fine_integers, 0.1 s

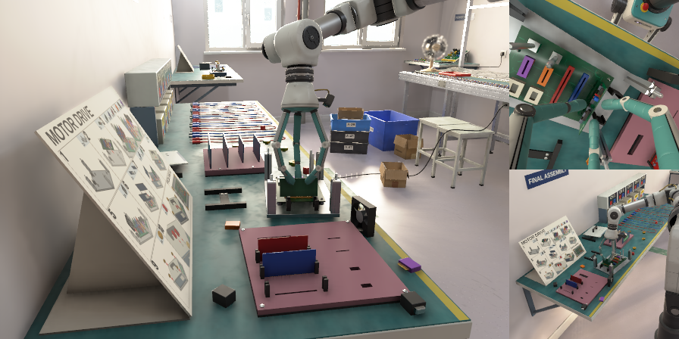R 454 -334 66, 7 23 -97, 26 94 24, 26, tips 0 -20 200, 16 10 199, -17 10 199. Base. Camera 762 423 361, -25 -91 -32, -96 27 -1
45409,-33431,6573,4104,30544,3738,2575,0,-1964,19956,1637,956,19926,-1656,977,19925,0,0,0

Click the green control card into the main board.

45389,-33289,6246,4108,30557,3752,2594,0,-1985,19961,1716,910,19915,-1659,986,19971,2,-2,1
